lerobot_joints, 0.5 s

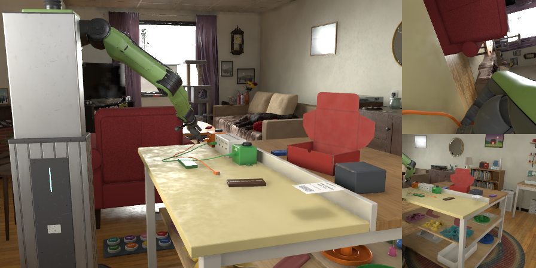R joints -20 54 74 -15 15, 383 -624 43, 13 -64 -75, 99 17 3, 0, tips 18 36 124, 17 51 125, 7 44 69, -10 41 61. Torso joints 802. Base. Camera -1499 -369 387, 98 -13 -17, -14 -99 -1
{"j1.pos": -20.2, "j2.pos": 53.6, "j3.pos": 74.4, "j4.pos": -15.3, "j5.pos": 14.6, "grip.pos": 0, "thumb_x.pos": 18.4, "thumb_y.pos": 36.2, "thumb_z.pos": 124.3, "index_x.pos": 17.2, "index_y.pos": 50.9, "index_z.pos": 125.3, "middle_x.pos": 6.6, "middle_y.pos": 44.0, "middle_z.pos": 69.3, "ring_x.pos": -9.8, "ring_y.pos": 41.4, "ring_z.pos": 61.5, "t1.pos": 802.2, "forward.pos": 0.0, "left.pos": 0.0, "turn_left.pos": 0.0}

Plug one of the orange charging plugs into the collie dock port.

{"j1.pos": -20.0, "j2.pos": 54.2, "j3.pos": 72.3, "j4.pos": -13.4, "j5.pos": 14.6, "grip.pos": 0, "thumb_x.pos": 17.0, "thumb_y.pos": 54.0, "thumb_z.pos": 117.8, "index_x.pos": 20.2, "index_y.pos": 32.4, "index_z.pos": 117.8, "middle_x.pos": 6.6, "middle_y.pos": 44.0, "middle_z.pos": 67.5, "ring_x.pos": -9.8, "ring_y.pos": 41.4, "ring_z.pos": 59.5, "t1.pos": 802.2, "forward.pos": 0.0, "left.pos": 0.0, "turn_left.pos": 0.0}
